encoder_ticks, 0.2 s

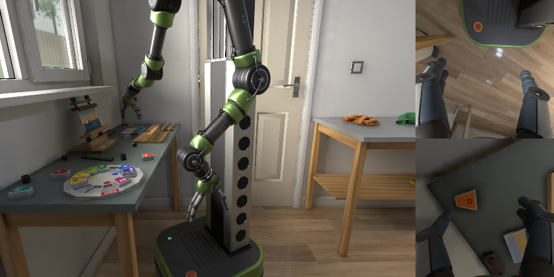R joints 85 29 53 27 -52 128, 158 -828 806, -7 -3 -100, -70 72 3, 116, tips 0 -67 145, 12 66 146, -12 66 146. L joints -3 -27 77 0 -90 0, 111 218 603, 0 0 -100, -100 5 0, 126, tips 0 75 145, 12 -74 147, -12 -74 147. Torso joints 685. Base. Camera 477 864 1089, -47 -84 -26, -87 49 -1
3019,2381,2648,2351,1459,3503,116,0,-67,145,12,66,146,-12,66,146,2016,1741,2922,2047,1026,2045,126,0,75,145,12,-74,147,-12,-74,147,685,0,0,2048

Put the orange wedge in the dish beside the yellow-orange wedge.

3017,2412,2574,2352,1513,3504,116,0,-68,145,12,66,146,-12,66,146,2017,1742,2922,2047,1026,2045,126,0,75,145,12,-74,147,-12,-74,147,685,0,0,2048
